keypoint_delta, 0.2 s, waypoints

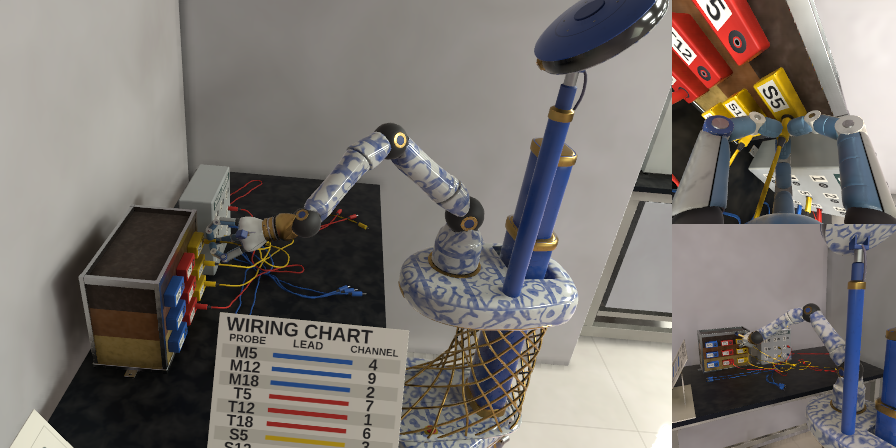R -258 805 1250, -95 31 3, -13 -47 87, 9, tips 0 -11 130, 11 7 131, -12 6 131. Base. Camera 990, 4 50 86, 100 -7 0

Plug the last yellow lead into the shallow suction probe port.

R478502501501500507503508492t500512492i479488484m521489483 B500500500
